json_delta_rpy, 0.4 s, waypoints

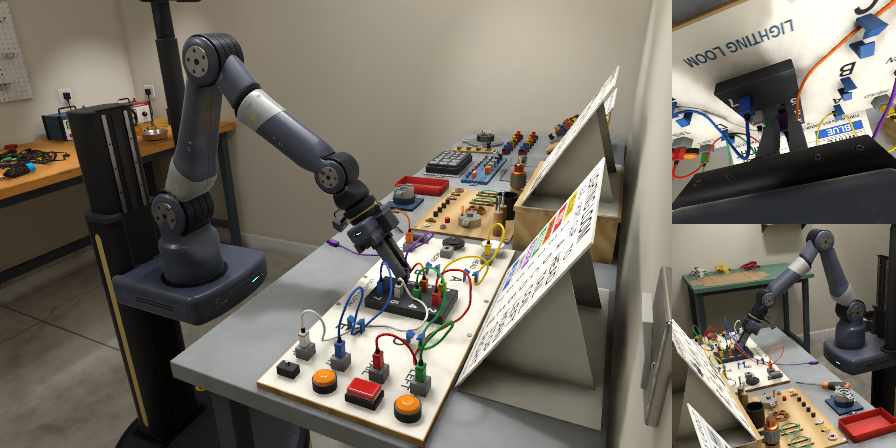R 607 13 70, 58 0 -82, 1 100 1, 14. Base. Camera 924 -781 511, -46 81 -37, 88 48 -6

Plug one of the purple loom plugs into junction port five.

{"arm": {"position": {"x": 0.9, "y": 0.1, "z": -9.5}, "rotation": {"roll": 0.5, "pitch": -0.1, "yaw": 0.0}, "grip": 0.00}, "base": {"forward": 0.0, "left": -0.1, "turn_left": 0.0}}
